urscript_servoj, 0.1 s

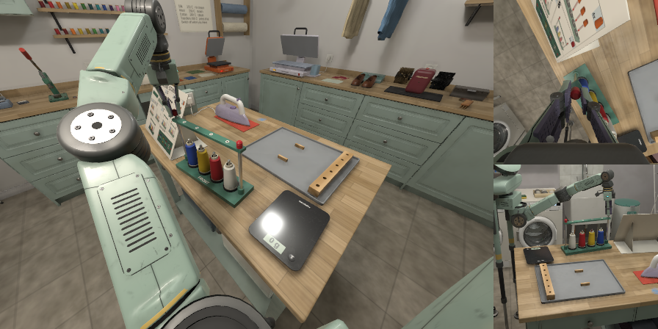R joints -20 119 84 40 78 110 161, 864 -30 1131, 10 0 -99, -9 -100 0, 16. Torso joints 616. Base. Head -24 40. Camera 234 -34 1355, 70 -31 -64, -40 -91 0
servoj([-0.3472, 2.0726, 1.4584, 0.6899, 1.3545, 1.9218, 2.8126])
rq_move(222)
set_torso([0.616])
set_base([0.000, 0.000, 0.0000])
set_head([-0.4164, 0.6967])

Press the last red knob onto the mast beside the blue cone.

servoj([-0.3607, 2.0654, 1.4545, 0.7158, 1.3510, 1.9128, 2.7996])
rq_move(255)
set_head([-0.4142, 0.6964])
